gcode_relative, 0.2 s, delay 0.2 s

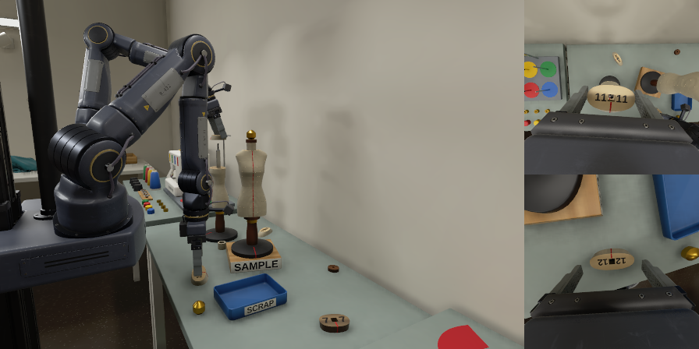R 299 -134 49, 0 0 -100, -31 -95 0, 110. L 474 136 380, 34 -5 -94, -12 -99 0, 85. Base. Camera 71 -928 429, 47 87 -17, 88 -47 0

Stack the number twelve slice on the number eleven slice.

T2 G91 G1 X0.0 Y0.0 Z0.0 A0.0 B0.0 C0.0 S83.0
